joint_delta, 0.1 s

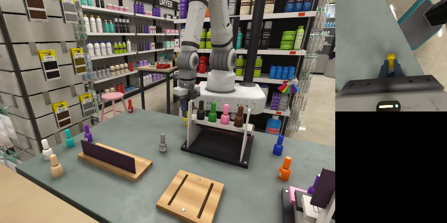R joints 24 19 144 0 17 104, 344 -127 55, 0 0 -100, -78 62 1, 14. Torso joints 487. Base. Camera 1072 13 366, -88 -27 -38, -29 96 -1

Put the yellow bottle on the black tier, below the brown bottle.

R498489499499512495486 B500500500
